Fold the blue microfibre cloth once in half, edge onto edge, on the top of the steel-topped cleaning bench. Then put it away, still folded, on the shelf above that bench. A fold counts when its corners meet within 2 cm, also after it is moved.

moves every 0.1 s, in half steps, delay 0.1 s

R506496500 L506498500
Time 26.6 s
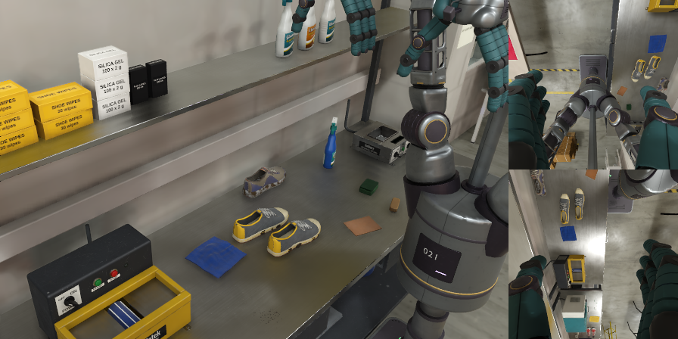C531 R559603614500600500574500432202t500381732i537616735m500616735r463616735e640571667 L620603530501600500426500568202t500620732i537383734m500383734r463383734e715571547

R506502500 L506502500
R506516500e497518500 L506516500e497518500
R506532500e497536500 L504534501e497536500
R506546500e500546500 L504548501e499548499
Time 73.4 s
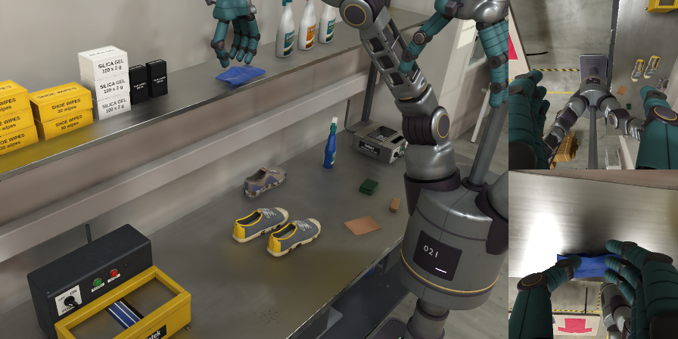C531 R488649686501600501561498580050t500460732i537538734m500538734r463538734e586587640 L620601530501600500426500568202t500620732i537383734m500383734r463383734e716568547

R494502494
hold
Rt500497500
hold
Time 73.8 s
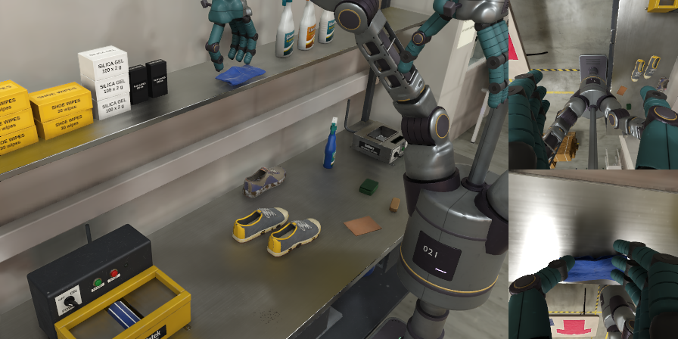C531 R485651685503600504561495579081t500445732i537554735m500553734r463554735e583590639 L620601530501600500426501568202t500620732i537383734m500383734r463383734e716568547

hold
hold
hold
hold
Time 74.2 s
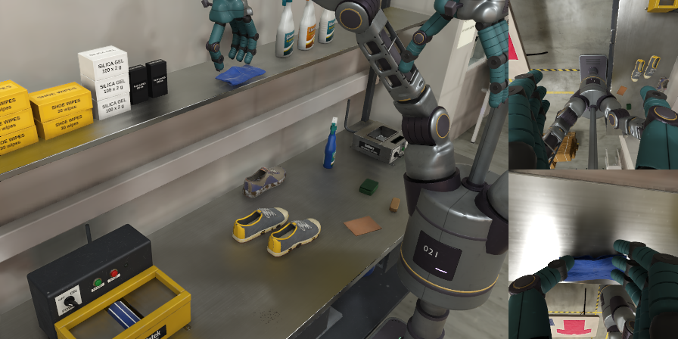C531 R485651685503600503560496580082t500444732i537554735m500554734r463554735e583589639 L620601530501600500426500568202t500620732i537383734m500383734r463383734e716568547

hold
R507504501
R507512501
R506518500
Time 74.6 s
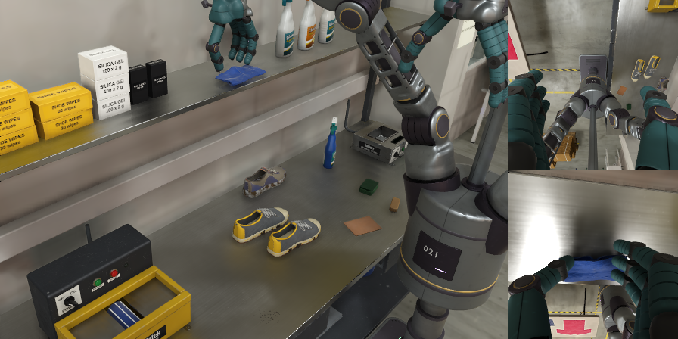C531 R485652685503600503560496580082t500444732i537554735m500554734r463554735e583589639 L620601530501600500426500568202t500620732i537383734m500383734r463383734e716568547

R504516499
R506514500
R506510500
R506506503
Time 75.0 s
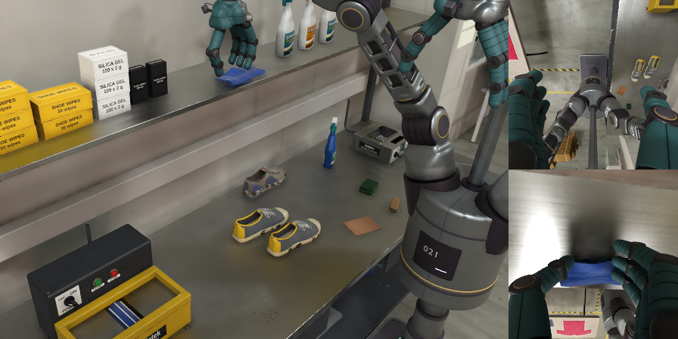C531 R485656685503600503560496580082t500444732i537554735m500554734r463554735e584589638 L620601530501600500426500568202t500620732i537383734m500383734r463383734e716568547

R504504501
R504502501
hold
Rt500499500
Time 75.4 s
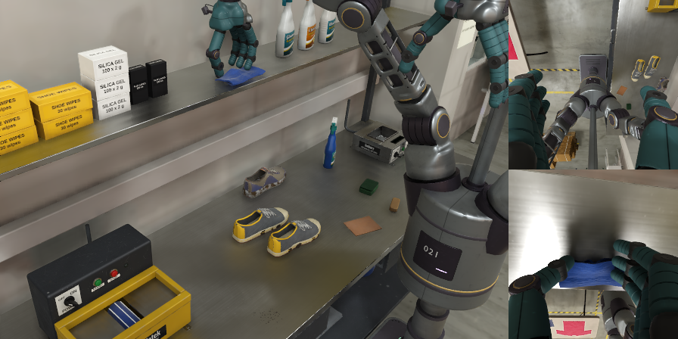C531 R485657685503600503560496580082t500444732i537554735m500554734r463553734e584589638 L620601530501600500426500568202t500620732i537383734m500383734r463383734e716568547

hold
Rr500501500
hold
Rt500496500i500503500m500504500r500504500
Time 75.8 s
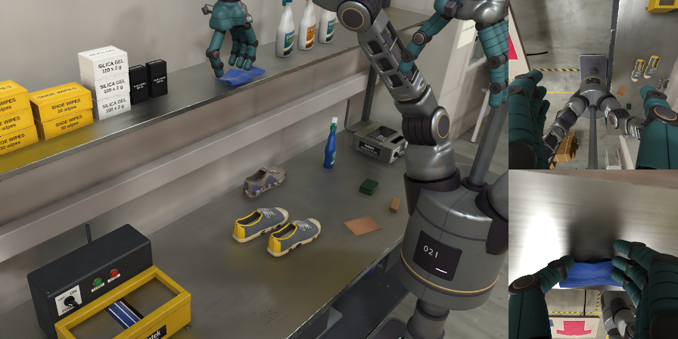C531 R485657685503600503560496580082t500444732i537554735m500554734r463554734e584589638 L620601530501600500426500568202t500620732i537383734m500383734r463383734e716568547

R506502503t500489500i500508500m500510500r500511500
R507502504t500483500i500513500m500517500r500518500
R509502506t500482500m500517500r500518500
R509502506500500500500t500484500m500513500r500515500
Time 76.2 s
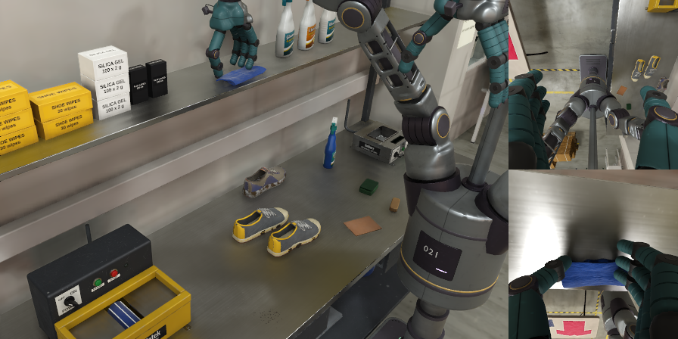C531 R486657686503600503560496580102t500435731i537563735m500565734r463564734e584589638 L620601530501600500426500568202t500620732i537383734m500383734r463383734e716568547

R510500504t500487500m500507500
R509502503t500490500r500506501
R507502504501500501500t500501501i500499500m500499500r500500501
R507502504t500506500i500498500m500497500r500497500
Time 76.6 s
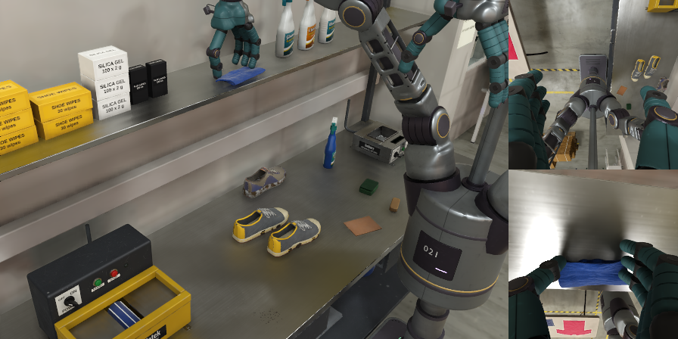C531 R487657687502600502560497580121t500426731i537567734m500574734r463572734e585588639 L620601530501600500426500568202t500620732i537383734m500383734r463383734e716568547

R509502506
R509502506t500505500r500498500
R507502504500500500500m500498500
Rt500503500i500499500m500498500r500499500
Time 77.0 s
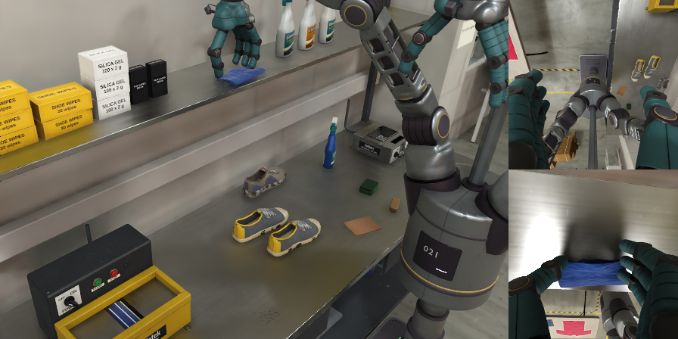C531 R487657688502600502560497580114t500430731i537565734m500572734r463569734e586587639 L620601530501600500426500568202t500620732i537383734m500383734r463383734e716568547

Rt500503500m500498500r500499500
Ri500498500
R506494500500500500500r500499501
R506488500m500499500
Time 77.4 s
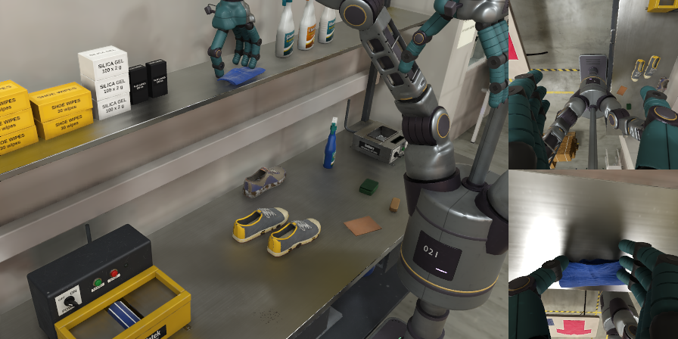C531 R488657688502600502560497580110t500432731i537564735m500570734r463568734e586587640 L620601530501600500426500568202t500620732i537383734m500383734r463383734e716568547

R506478500501500501500
R508462497m500499500
R515446490
R529450475499500501500t500497500i500503500m500497500
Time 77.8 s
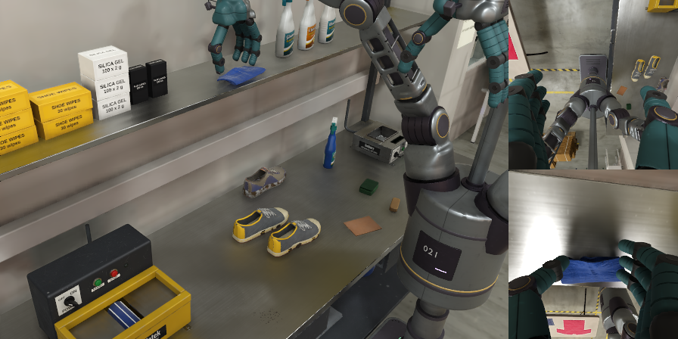C531 R488652688502600502560497580109t500433731i537564735m500570734r463567735e586587640 L620601530501600500426501568202t500620732i537383734m500383734r463383734e716568547

R542464463497500503500e553466515
R533480471i500503500m500498500e543472516
hold
hold
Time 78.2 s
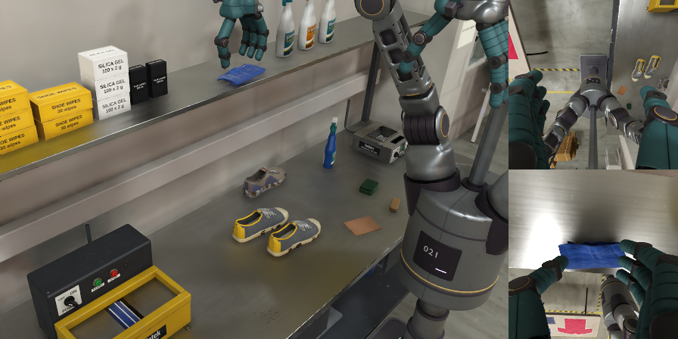C531 R493646682500600502560499580109t500431731i537566735m500567734r463567735e596581643 L621601530501600500426501568202t500620732i537383734m500383734r463383734e716569547

R500502500
R503500500499500499500
hold
hold
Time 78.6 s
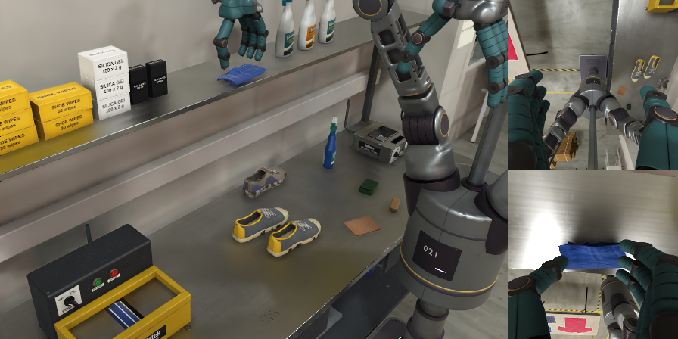C531 R493647682501600501561499580109t500430731i537567735m500567734r463567735e596581643 L619601530501600500426501568202t500620732i537383734m500383734r463383734e716568547

R501498504499506499500t500501500i500499500m500499500r500499500 L508496500
R492504509499512496500t500505500i500495500m500495500r500495500 L506498500
R483510512498516493500
R480516512498516493500t500505500i500495500m500495500r500495500
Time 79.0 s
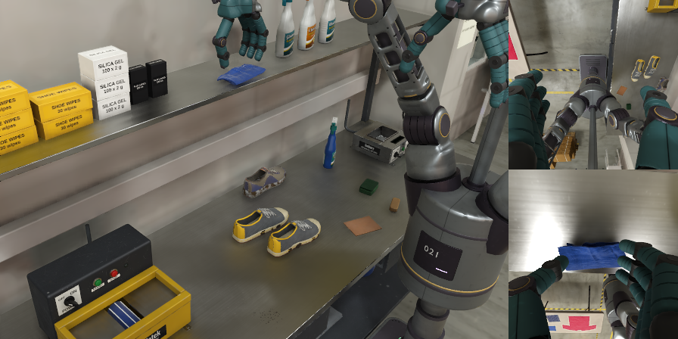C531 R492647683502600500564498577107t500431731i537565735m500566735r463566735e592583642 L620601530500600500426500568202t500620732i537383734m500383734r463383734e716568547

R486518512499512496500t500501500i500499500m500499500r500499500
R496518510499506499500t500503500i500499500m500499500r500499500 L507496501
R506508506500502500500t500501500
Rt500503500i500498500m500498500r500498500
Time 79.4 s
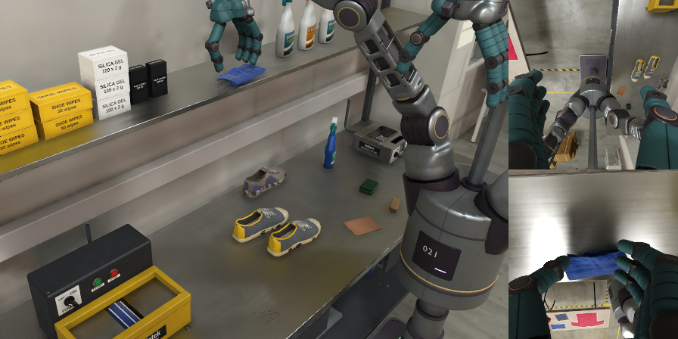C531 R488652685507600499570496571099t500436732i537562735m500562735r463562735e583589642 L619601530501600500426501568202t500620732i537383734m500383734r463383734e716568547

R506494497t500502500
Rt500503500
R503500500t500500501
R503508500m500499500
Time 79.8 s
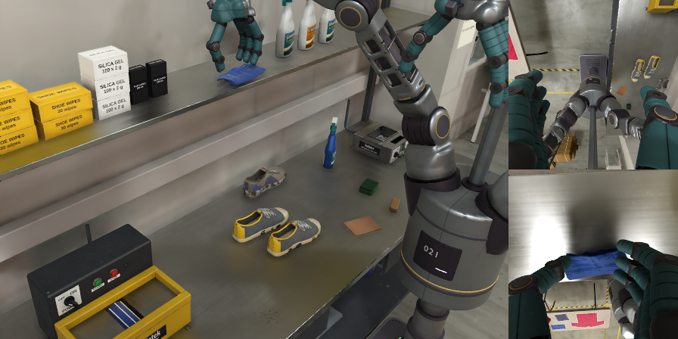C531 R489651685506600499570496571095t500437732i537560735m500561735r463561735e583589642 L620601530501600500426500568202t500620732i537383734m500383734r463383734e716568547

R504514501
R507518501
R508516500t500501500
R507512498
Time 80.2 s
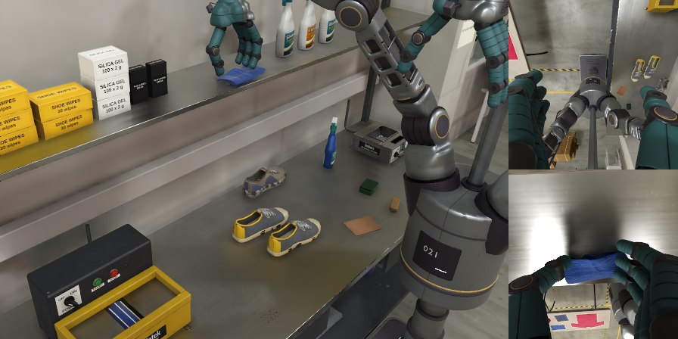C531 R488655685507600499570496571095t500437732i537560735m500560735r463560735e584589641 L619601530501600500426501568202t500620732i537383734m500383734r463383734e716568547

R506508500
R506506500
hold
Rt500500499
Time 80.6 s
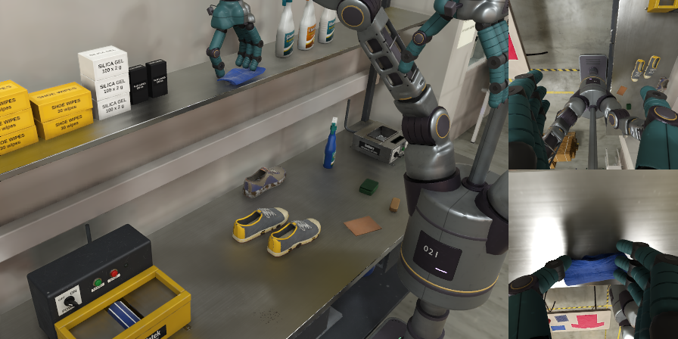C531 R489657685506600499570497571095t500438732i537560735m500560734r463560735e584588641 L620601530501600500426500568202t500620732i537383734m500383734r463383734e716568547

R504502501
hold
hold
R504502499t500494500i500506500m500506500r500506500
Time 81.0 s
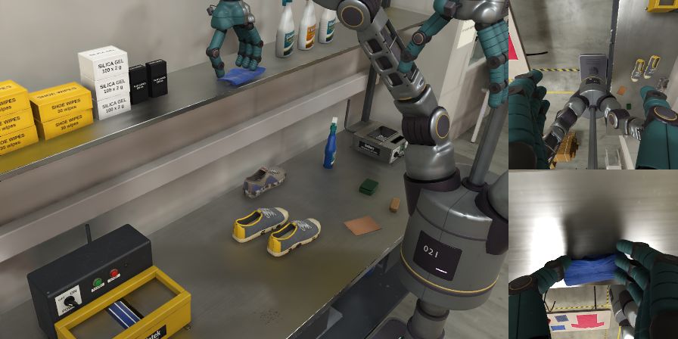C531 R489657685506600499570497571095t500437731i537560735m500560734r463560735e584589641 L620601530501600500426500568202t500620732i537383734m500383734r463383734e716568547

R503502497t500486500i500511500m500513500r500513499
R501502496t500483500i500512500m500517500r500516499
R500502494t500484500m500515500r500514499
R500502494500498500500t500492501m500511500r500509500
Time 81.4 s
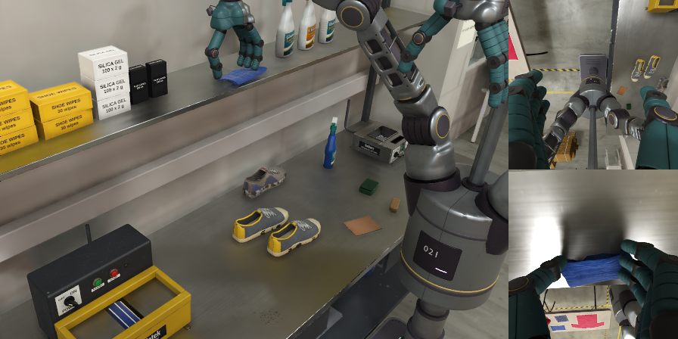C531 R488657685506600499570496571114t500427731i537569735m500570734r463571734e584589641 L620601530501600500426500568202t500620732i537383734m500383734r463383734e716568547

R501500496t500501500m500506500r500505500
R501502496499498501500t500503501m500502500r500502501
R501502496t500504500m500499500r500499500
R501502496m500497500r500497500
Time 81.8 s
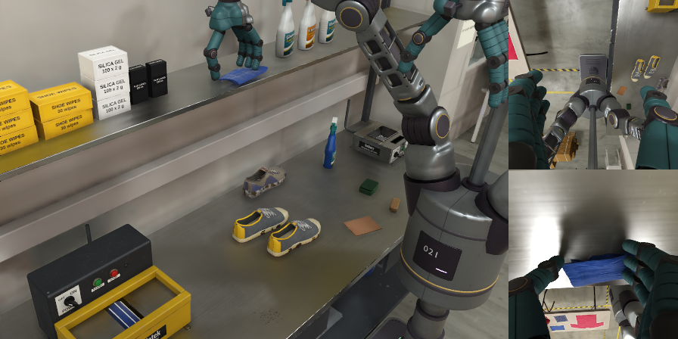C531 R487657684506600499570497572130t500422732i537572735m500580734r463580734e583589641 L620601530501600500426500568202t500620732i537383734m500383734r463383734e716568547

R500502494t500503500m500495500r500496500
R501502493499498501500m500494501r500495501
Rt500503501m500494501r500495501
R503502497m500494501r500495501
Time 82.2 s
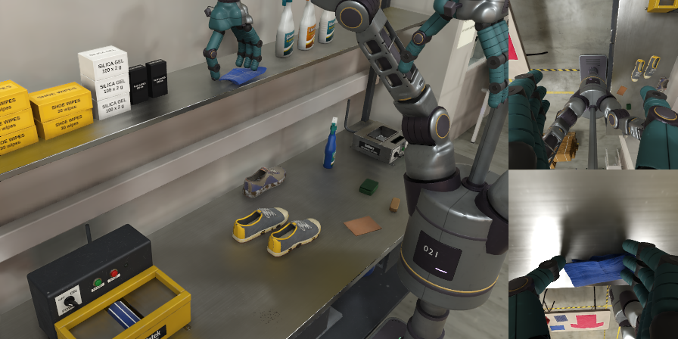C531 R487657683506600499569497572125t500425732i537572735m500578734r463576734e583589640 L620601530501600500426500568202t500620732i537383734m500383734r463383734e716568547

Rm500494501
Rt500501500m500494500r500496500
Rm500494500
R503496500500500500500t500497500i500503500m500498500r500501500
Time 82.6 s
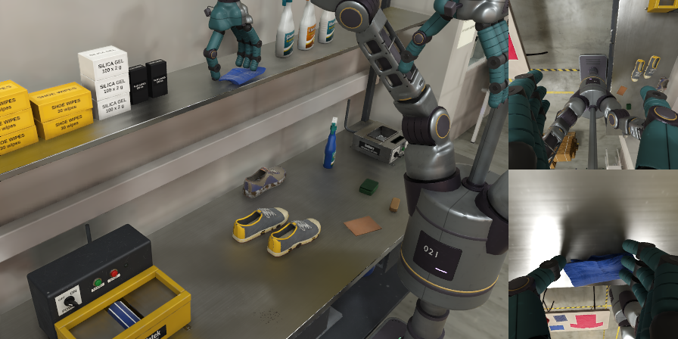C531 R487657683506600499569497572121t500426732i537572735m500575735r463574735e583590640 L620601530501600500426500568202t500620732i537383734m500383734r463383734e716568547

R504496499t500496500
R503492497m500500501
R506482497m500501501r500502500
R507470498
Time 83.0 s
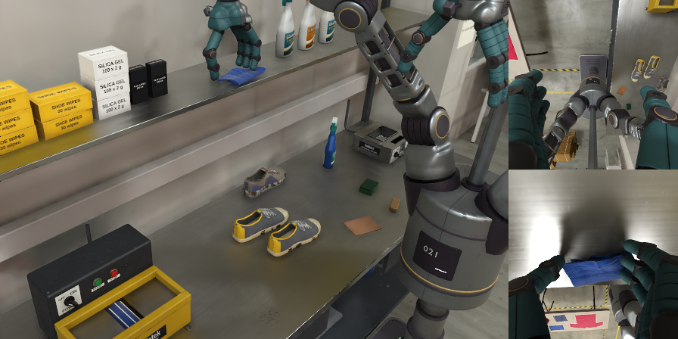C531 R486657683507600499569496572123t500423732i537575735m500574735r463574735e583590640 L619601530501600500426501568202t500620732i537383734m500383734r463383734e716568547

R507462501m500501500
R506466503
R506482500m500501499
hold
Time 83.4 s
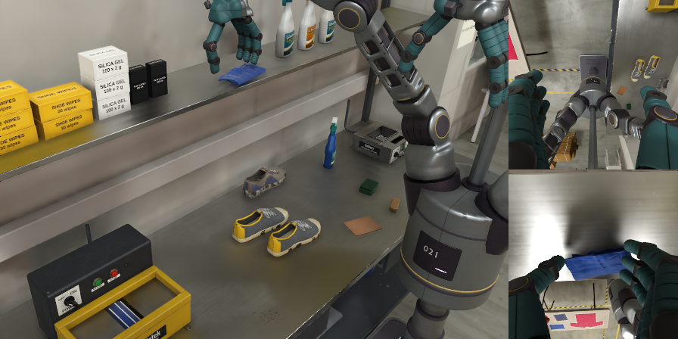C531 R487651683506600499569496572124t500422732i537575735m500574735r463575735e582590642 L620601530501600500426500568202t500620732i537383734m500383734r463383734e716568547

R504498499
Rm500501500
Rt500505500i500494500m500494500r500495500
R507496501t500511500i500489500m500489500r500489500
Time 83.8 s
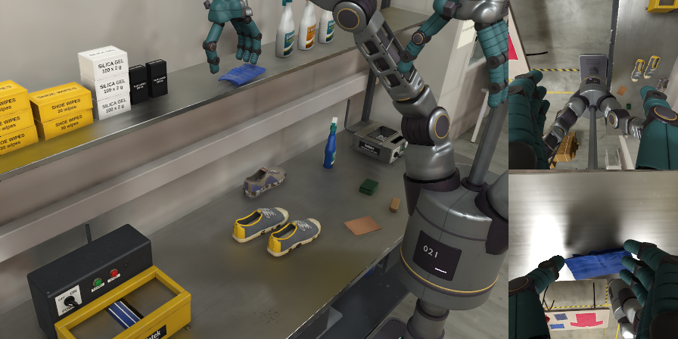C531 R486651683506600499569497572124t500422732i537575735m500575734r463575735e582590642 L619601530501600500426500568202t500620732i537383734m500383734r463383734e716568547

R507496501500498503500t500511500i500488500m500488500r500488500
R509496503t500511500i500488500m500488500r500488500
R510494501501498501500t500511500i500488500m500488500r500488500
R511494503501498501500t500511500i500488500m500488500r500488500
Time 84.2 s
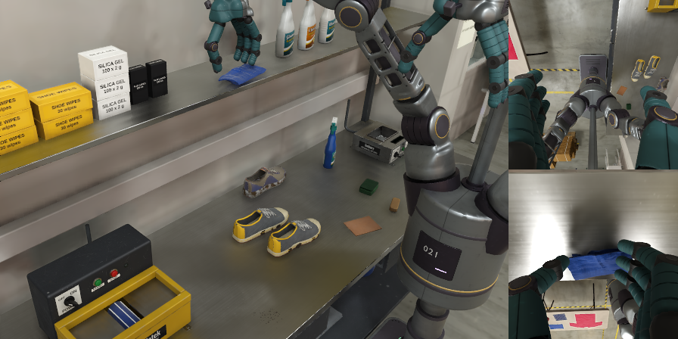C531 R487651683505600499568497573098t500434732i537561735m500561734r463561735e583589642 L620601530501600500426501568202t500620732i537383734m500383734r463383734e716568547

R511496503501496501500t500512500i500488500m500488500r500488500
R513498504500496500500t500512500i500488500m500488500r500488500
R513496504500496500500t500512500i500488500m500488500r500488500
R513496504501496501500t500513500i500488500m500488500r500487500
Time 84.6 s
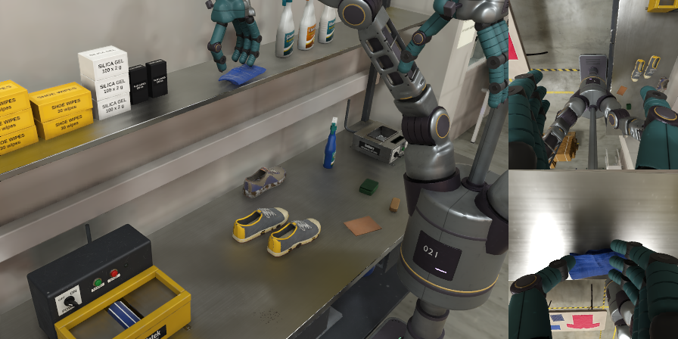C531 R488651684505600499566497575070t500448732i537546735m500546735r463546735e585588642 L620601530501600500426501568202t500620732i537383734m500383734r463383734e716568547

R514496503501496501500t500513500i500488500m500488500r500487500
R517496503501496501500t500513500i500495500m500495500r500494500
R516494504501494501500t500506500i500495500m500495500r500495500
R516494504501494501500t500501500i500499500m500499500r500499500
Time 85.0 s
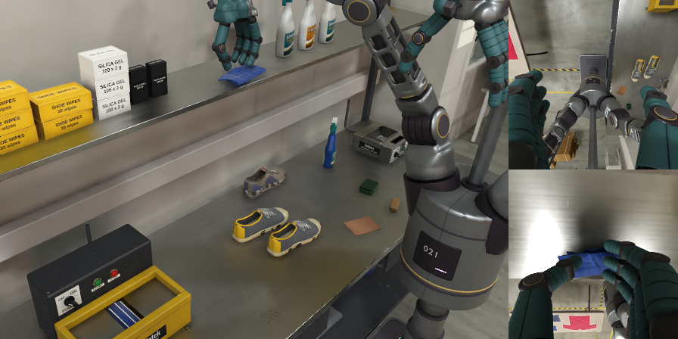C531 R490651684504600500564497577043t500463732i537534735m500534735r463534735e588586642 L620601530501600500426501568202t500620732i537383734m500383734r463383734e716568547

R514496505501496501500t500503499i500497500m500497500r500496500
R516496504501496501500r500499500
R516496504503496500500m500499500r500499500
R513496504501496501500t500501500m500499500
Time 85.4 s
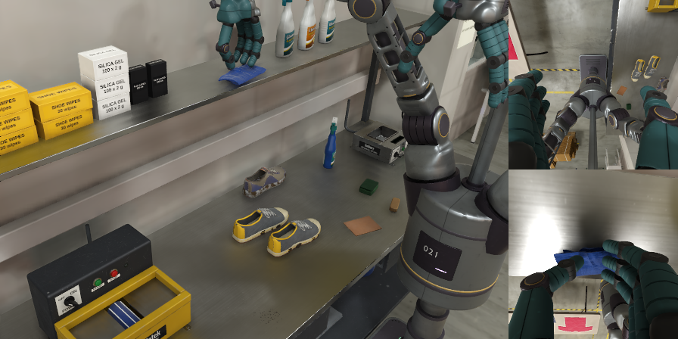C531 R492651685503600501561497579039t500465732i537532735m500532735r463531735e592583643 L620601530501600500426501568202t500620732i537383734m500383734r463383734e716568547

R513496504501496501500
R513496504
R511494503500498500500
R510496501500498500500
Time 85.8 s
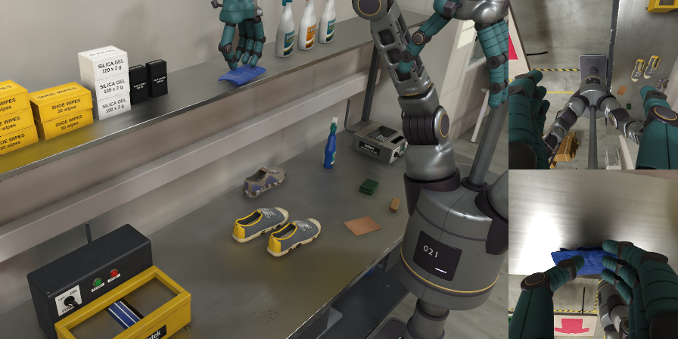C531 R494651686502600502559497580037t500466732i537531735m500531734r463531735e595581644 L620601530501600500426501568202t500620732i537383734m500383734r463383734e716568547

R508496500501498501500
R508496500501498501500
hold
hold
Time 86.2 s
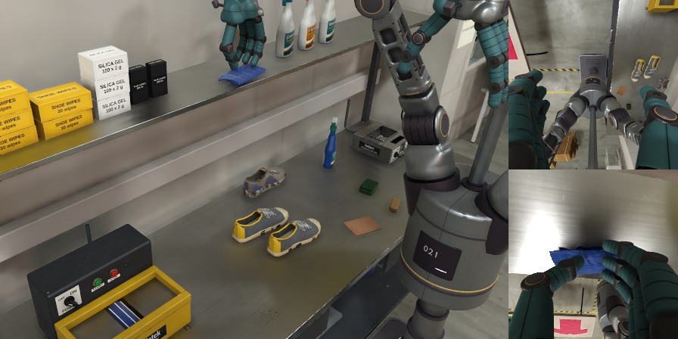C531 R494651686502600503558497581037t500466732i537531735m500531734r463531735e597580644 L620601530501600500426501568202t500620732i537383734m500383734r463383734e716568547

hold
R506498500
R507506504
R510514507
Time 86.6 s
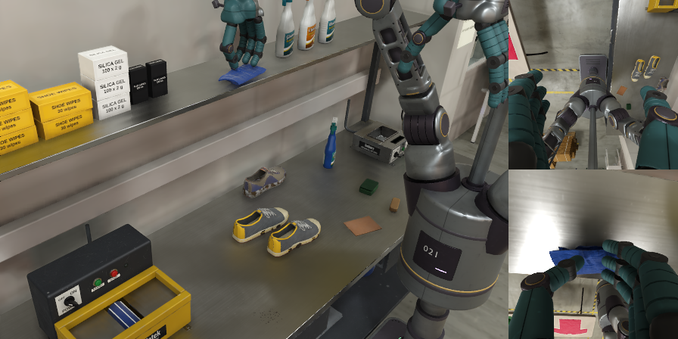C531 R495651686502600503558497581037t500466732i537531735m500531734r463531735e597580644 L620601530501600500426500568202t500620732i537383734m500383734r463383734e716568547

R511520508
R509522506
R507520504
R506516500
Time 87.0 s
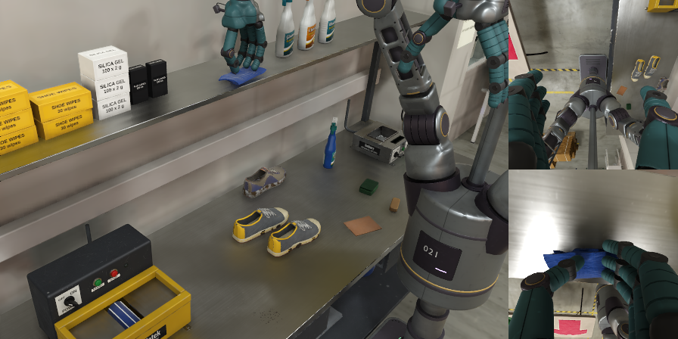C531 R495656688502600503558497581037t500466732i537531735m500531734r463531735e598580645 L620601530501600500426500568202t500620732i537383734m500383734r463383734e716568547

hold
R506506500
R504502501
Rm500501500
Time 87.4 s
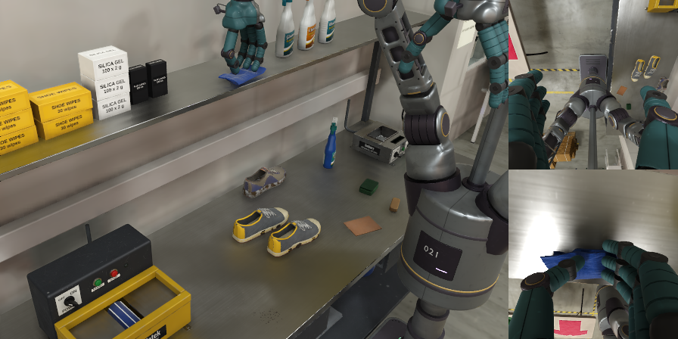C531 R496656688501600502558497581036t500467731i537531735m500531734r463531735e598579645 L620601530501600500426500568202t500620732i537383734m500383734r463383734e716568547

Rt500499501
hold
Rm500501501r500501500
hold
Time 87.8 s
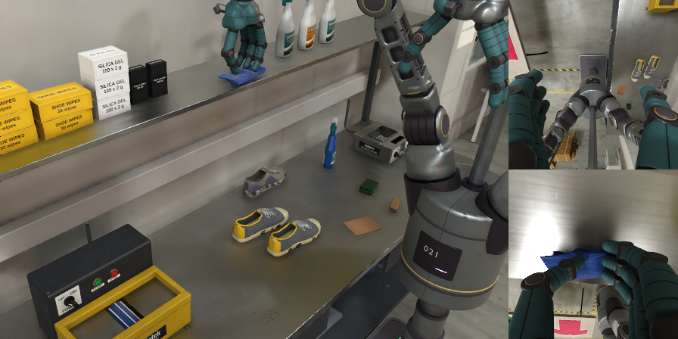C531 R495656688501600502558497581036t500467731i537531735m500531734r463531735e598580645 L620601530501600500426500568202t500620732i537383734m500383734r463383734e715568547

Rt500499502
R506502503500500500500
R506502503499500501500
hold
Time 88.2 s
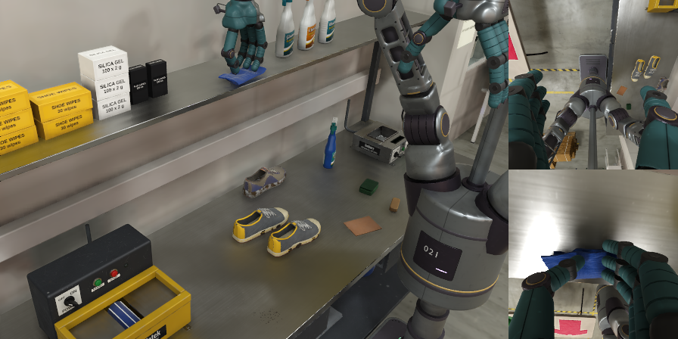C531 R496656688501600502558498581036t500467732i537531735m500531735r463531734e598580646 L620601530501600500426500568202t500620732i537383734m500383734r463383734e716568547

R506502500500500500500
Rt500499500
hold
Rt500498500
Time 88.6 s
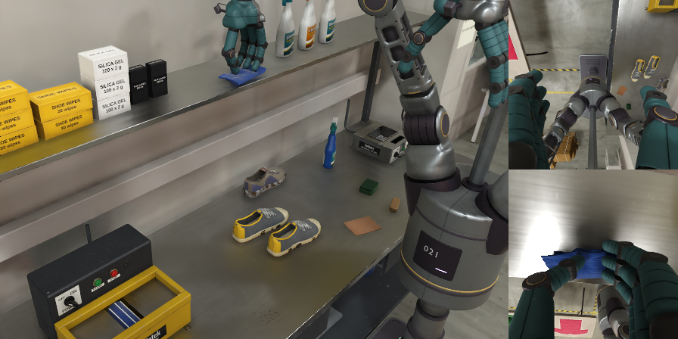C531 R496656688501600501558499581036t500467732i537531735m500531735r463531734e599579646 L620601530501600500426500568202t500620732i537383734m500383734r463383734e716568547

Rt500498500
hold
R506500500500496500500
R507500498500490500500
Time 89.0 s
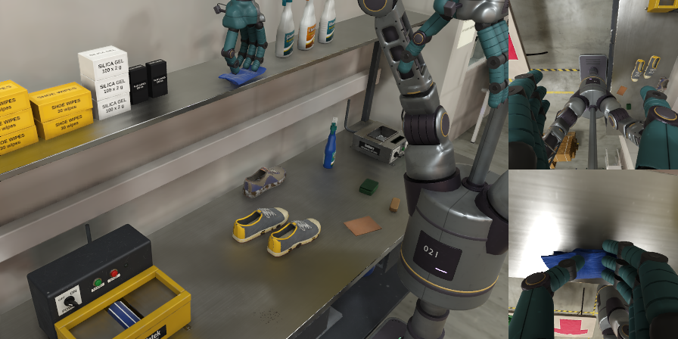C531 R496656688501600501558499582036t500467732i537531735m500531735r463531734e599579646 L620601530501600500426500568202t500620732i537383734m500383734r463383734e716568547

R510502496500482500500
R511502494500474500500
R513500493501470499500
R514500491501466499500
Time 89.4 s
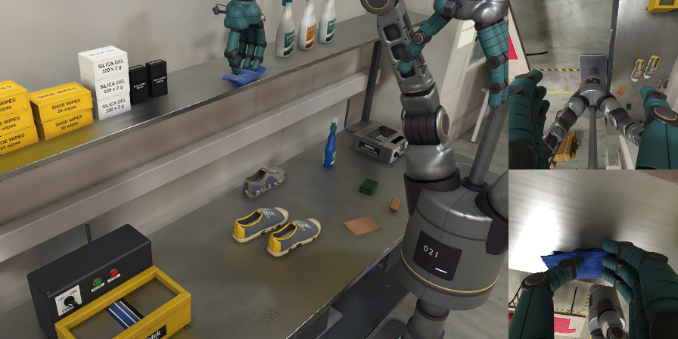C531 R496656687500600501548499588037t500466732i537531735m500531735r463531734e601578648 L620601530501600500426500568202t500620732i537383734m500383734r463383734e716568547

R514502491500464500500
R515502493500464500500
R515500496500464500500
R515502493500464500500
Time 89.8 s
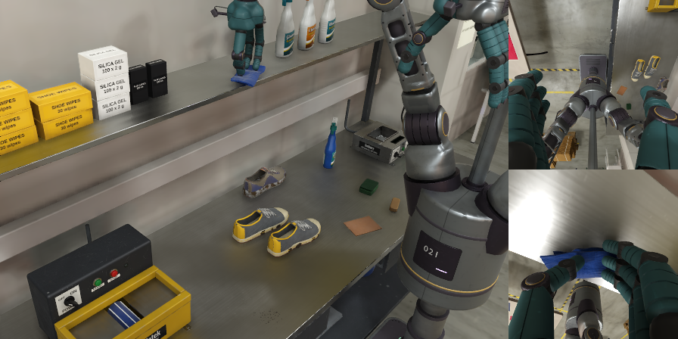C531 R498656686500600502522498598037t500466732i537531735m500531735r463531734e605577652 L620601530501600500426500568202t500620732i537383734m500383734r463383734e715568547

R515502496500464500500
R515500496500464500500
R517502497500464500500
R517502497501464499500
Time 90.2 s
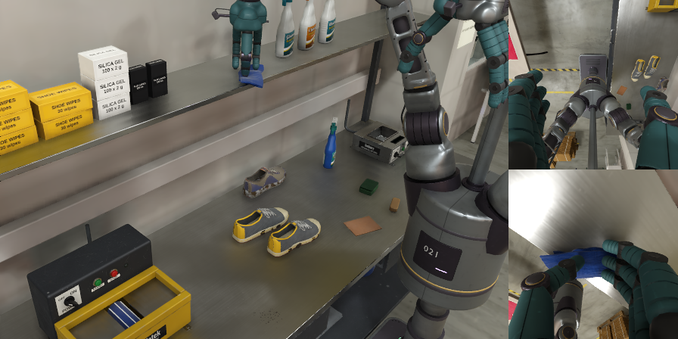C531 R500656685499600502496498600037t500466732i537531735m500532735r463531734e609575658 L620601530501600500426500568202t500620732i537383734m500383734r463383734e715568547

R516500498501464499500
R516502498500464500500
R514502500500464500500r500501501
R516500501499464499500
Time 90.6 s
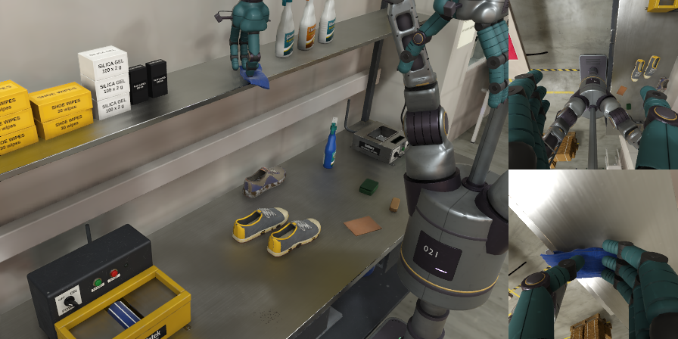C531 R501656685499600502474498597037t500466732i537531735m500532735r463531734e613575664 L620601530501600500426500568202t500620732i537383734m500383734r463383734e715568547

R516502501501464499500m500500499
R514502503500464500500
R514500503500464500500
R514502503500464500500
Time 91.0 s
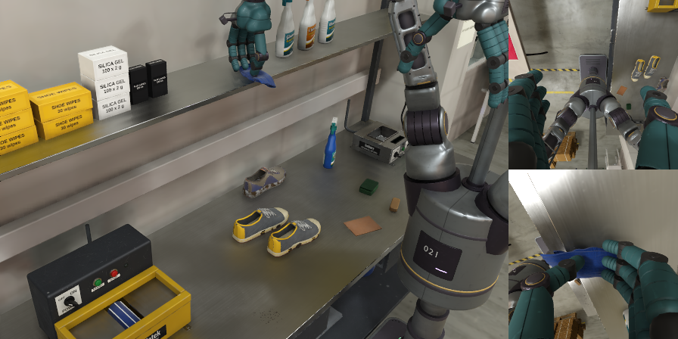C531 R503656685499600502450498587037t500466732i537531735m500531734r463531735e615575669 L620601530501600500426500568202t500620732i537383734m500383734r463383734e715568547

R513502504500466500500t500498501m500500501
R513502504500472500500
R510500504500480500500m500499501
R509500503500486500500
